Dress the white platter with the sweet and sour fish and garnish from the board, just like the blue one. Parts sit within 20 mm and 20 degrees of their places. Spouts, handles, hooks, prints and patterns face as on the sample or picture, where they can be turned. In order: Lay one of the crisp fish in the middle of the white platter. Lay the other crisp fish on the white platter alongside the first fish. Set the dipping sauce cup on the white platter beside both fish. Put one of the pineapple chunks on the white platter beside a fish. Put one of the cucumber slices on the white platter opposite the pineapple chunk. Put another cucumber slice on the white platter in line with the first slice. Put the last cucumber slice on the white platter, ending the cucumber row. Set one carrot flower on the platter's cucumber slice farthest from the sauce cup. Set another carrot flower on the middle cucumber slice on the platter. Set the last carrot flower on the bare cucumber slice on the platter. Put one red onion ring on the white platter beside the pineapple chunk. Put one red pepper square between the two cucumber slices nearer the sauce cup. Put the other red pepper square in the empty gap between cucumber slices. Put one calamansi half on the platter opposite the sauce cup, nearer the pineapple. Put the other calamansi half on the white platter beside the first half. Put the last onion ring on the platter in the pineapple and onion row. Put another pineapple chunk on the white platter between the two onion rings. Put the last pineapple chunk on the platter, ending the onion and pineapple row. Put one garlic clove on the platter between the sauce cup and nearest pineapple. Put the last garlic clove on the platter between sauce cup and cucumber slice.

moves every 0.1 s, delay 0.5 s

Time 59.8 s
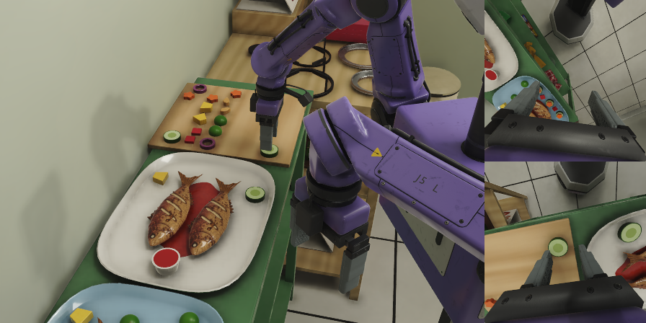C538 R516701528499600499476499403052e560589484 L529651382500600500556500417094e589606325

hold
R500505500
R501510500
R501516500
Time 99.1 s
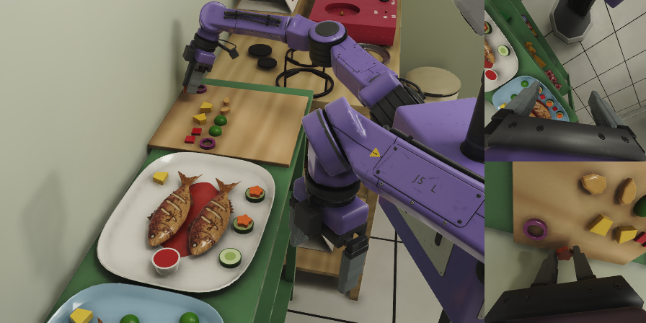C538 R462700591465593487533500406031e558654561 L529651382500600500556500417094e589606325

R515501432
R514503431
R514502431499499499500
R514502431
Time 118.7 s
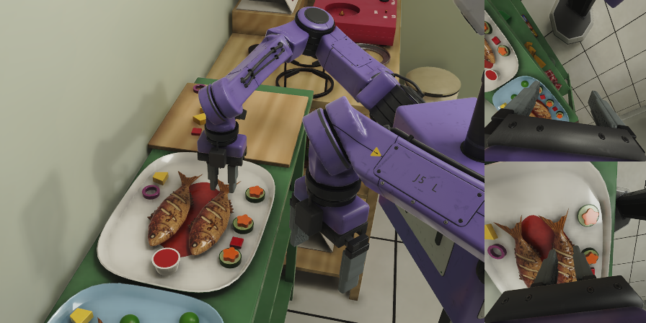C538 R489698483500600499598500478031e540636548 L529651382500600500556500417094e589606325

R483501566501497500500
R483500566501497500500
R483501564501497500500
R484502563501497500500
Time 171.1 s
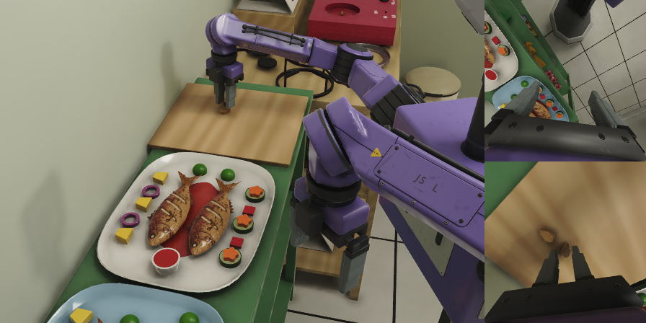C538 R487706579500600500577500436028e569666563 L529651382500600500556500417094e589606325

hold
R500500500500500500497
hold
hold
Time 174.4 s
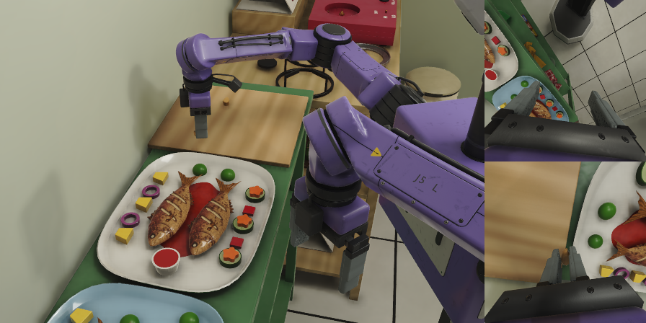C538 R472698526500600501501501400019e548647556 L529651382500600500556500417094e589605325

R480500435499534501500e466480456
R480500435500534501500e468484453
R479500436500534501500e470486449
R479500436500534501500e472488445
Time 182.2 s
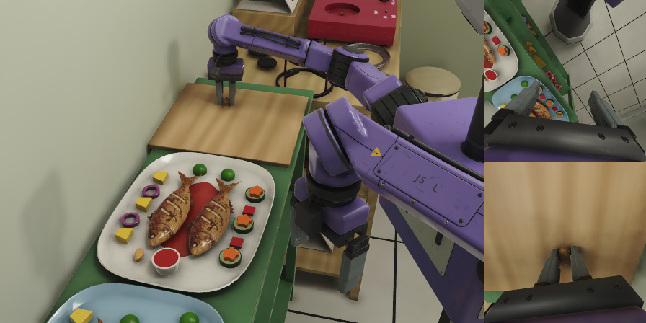C538 R488710590500600500400500510021e566667563 L529651382500600500556500417094e589606325

R500499499
R500492499
R500484498500499500500
R499476489500497500500
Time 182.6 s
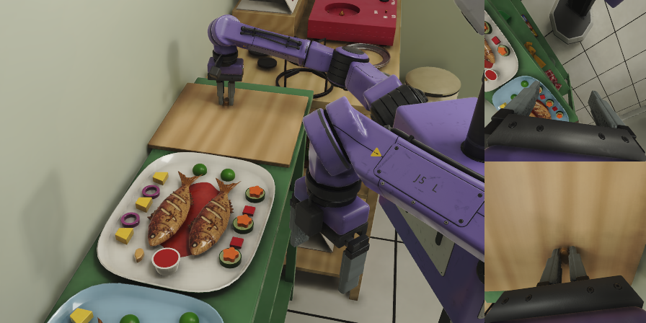C538 R488710590500600500400500510018e566667563 L529651382500600500556500417094e589606325

R498471476500494500500
R497474458500485500500
R496479445500476500500
R495488436500468500500
R495494434500462499500
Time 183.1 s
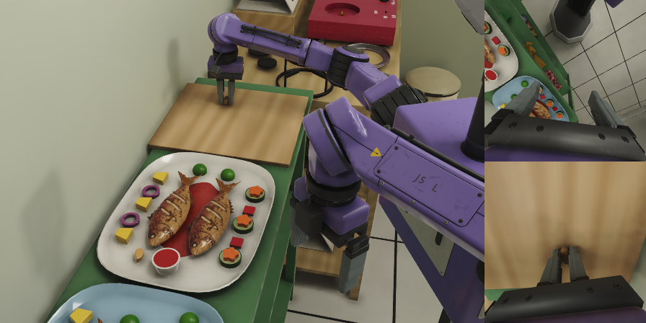C538 R488707590500600500400500509018e566667563 L529651382500600500556500417094e589606325

R495498433500460499500
R495500433499458499500
R495500432499458500500
R495501432499458500500
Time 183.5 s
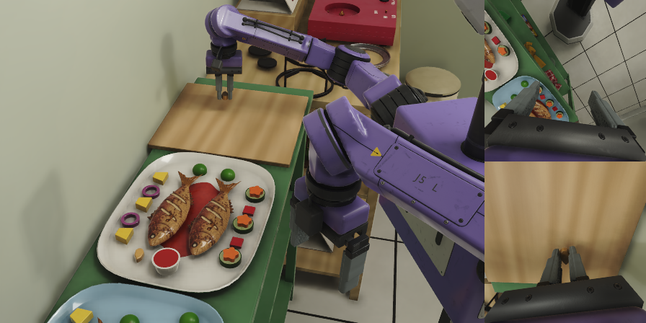C538 R487699578499600500400499494018e567667563 L529651382500600500556500417094e589605325

R495500432499459500500
R495500433499459500500
R495501433499458500500
R495501433499458500500
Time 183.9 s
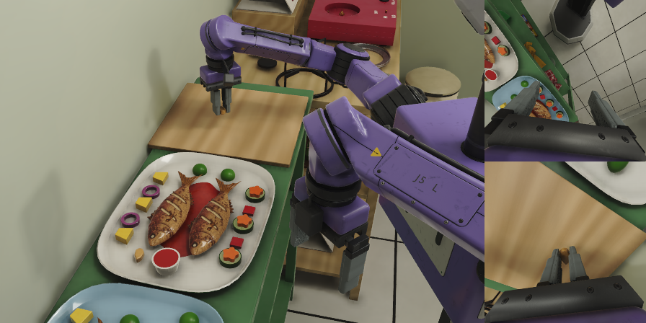C538 R485698552500600501417500445018e565664563 L529651382500600500556500417094e589605325

R494500432499458500500e470456483
R494500432499458500500e467456478
R494500433500459500500e466460474
R495501432499459500500e464467470
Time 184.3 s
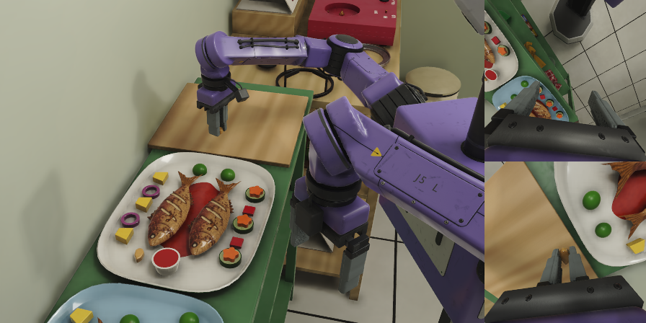C538 R484698529500600501453500412018e559655561 L529651382500600500556500417094e589605325

R495501432499458500500e463474467
R494500432499458500500e463480465
R494500433499458500500
R494500432499458500500
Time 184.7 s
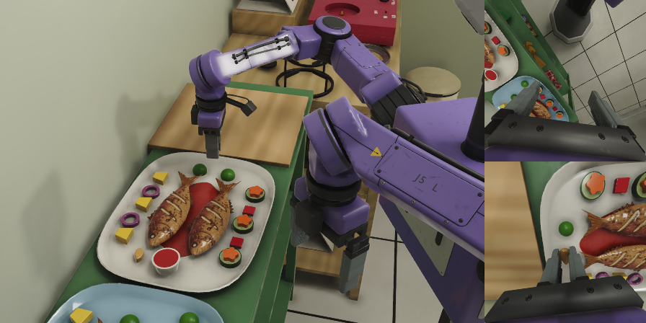C538 R482698505500600501502501400018e548640554 L529651382500600500556500417094e589606325

R494500432499458500500
R494500432499459500500e467497454
R495502432499460500500e469502453
R495505432499463500500e471506451
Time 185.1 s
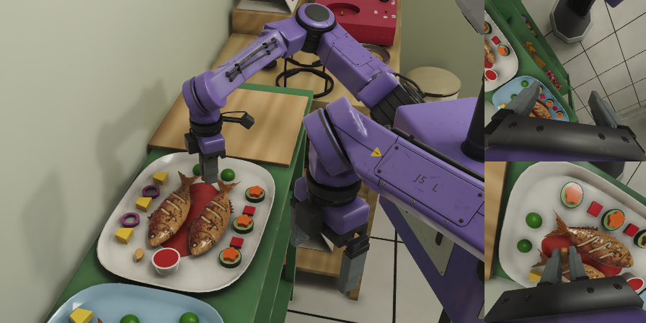C538 R481698485500600501544501410018e538633545 L529651382500600500556500417094e589605325

R494510435499470501500e474507450
R495517441499479501500e478510453
R496526459e484514467
R498532478499495500500
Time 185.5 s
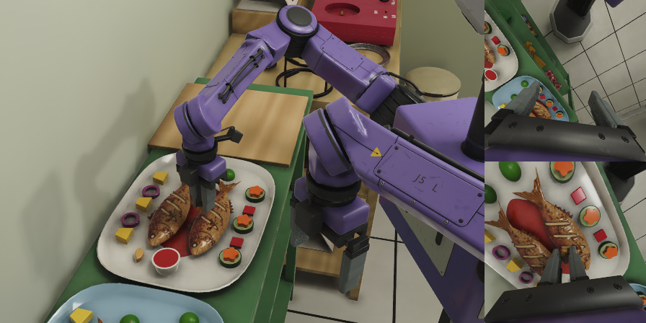C538 R479698459500600501585500447018e523630525 L529651382500600500556500417094e589606325

R498531493
R499524500
R500514501499500501500
hold
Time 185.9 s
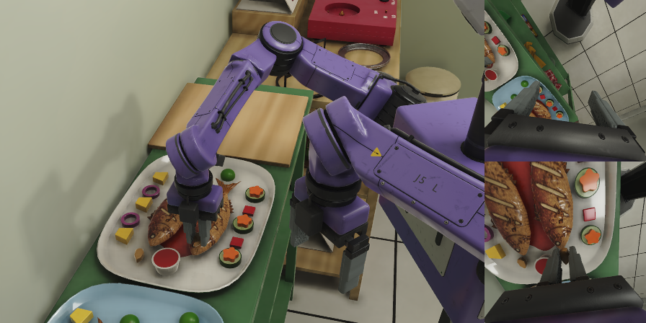C538 R478701440500600501597500477018e517632512 L529651382500600500556500417094e589605325

hold
hold
hold
R499500500500500500507
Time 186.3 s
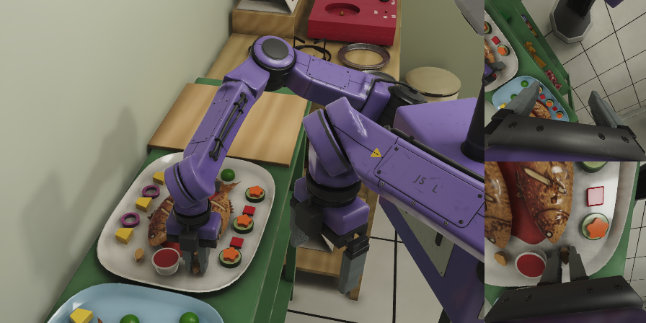C538 R478712434500600501598500481018e514637507 L529651382500600500556500417094e589606325

hold
R500500500
hold
R500498500
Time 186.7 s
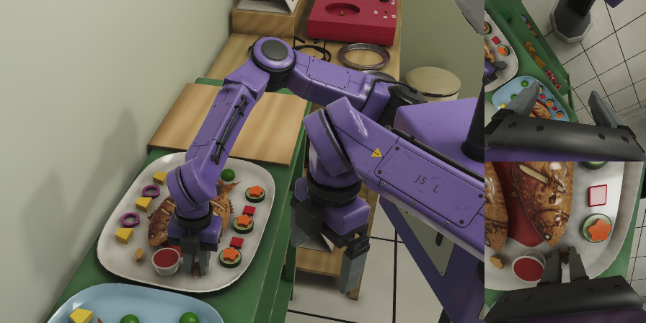C538 R478712434500600500598500481018e514637507 L529651382500600500556500417094e589606325

R500492500
R500483500
R500470501
R501459504500501500500e507484506
R503451515500503500500e512481516
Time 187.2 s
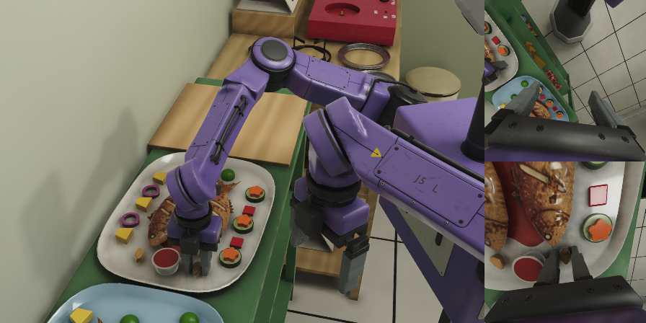C538 R478712434500600500598500481025e514637507 L529651382500600500556500417094e589606325

R506450529500506500500e517480527
R508458545500509500500e522482538
R510468555500511499500e526488546
R512481563500512499500e529497551
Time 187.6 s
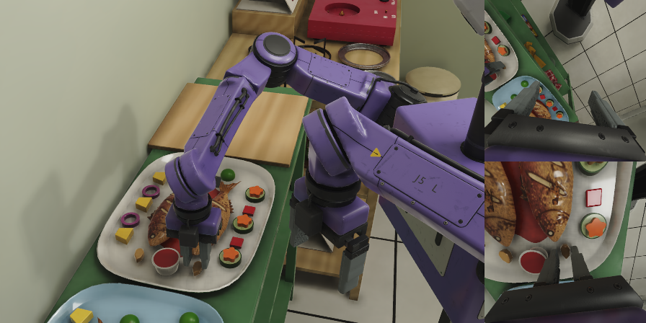C538 R477706434500600500598500481025e515634507 L529651382500600500556500417094e589606325

R513491566500512499500e531505552
R513497567501512499500e533511552
R513500567501512499500e534516549
R512501568501513499500e536520546
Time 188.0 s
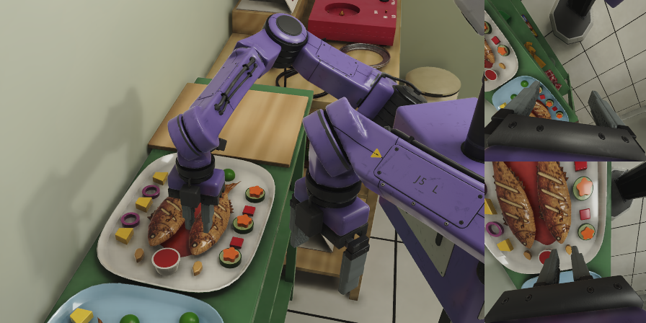C538 R479689445499600500596501473025e520628516 L529651382500600500556500417094e589606325

R512501568501513500500e538525543
R513501568501512500500
R513501567501512499500
R513501567501512499500
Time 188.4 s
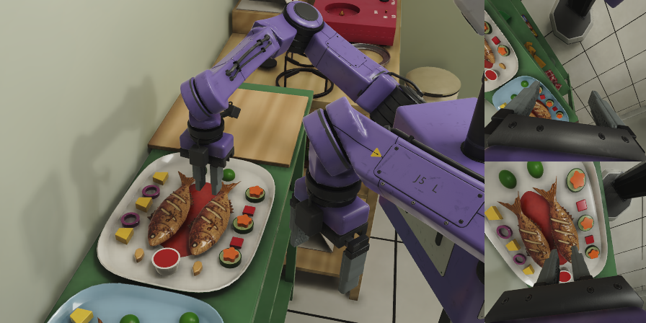C538 R483686467499600499592500460025e530628534 L529651382500600500556500417094e589606325

R513501567501512499500
R512501567501512499500
R512501565501512499500
R511502558501510499500
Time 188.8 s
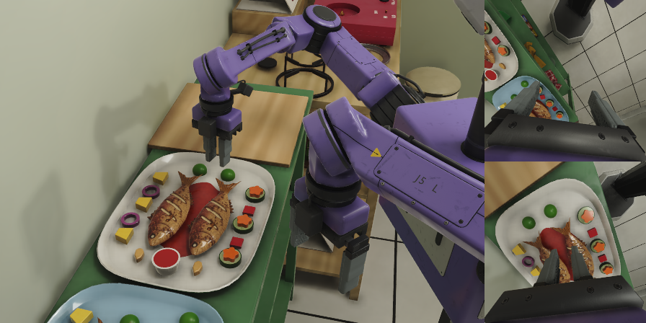C538 R487685494499600499584501445025e547639553 L529651382500600500556500417094e589606325

R509502550501507500500
R507501539501504500500
R505501529
R503501517
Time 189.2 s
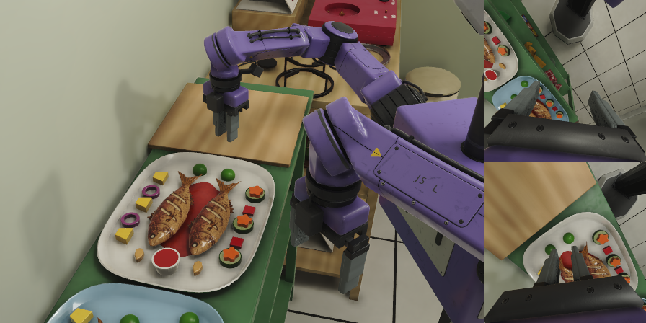C538 R491685517500600499575500434025e559654561 L529651382500600500556500417094e589606325

hold
hold
hold
R500500500500500500540
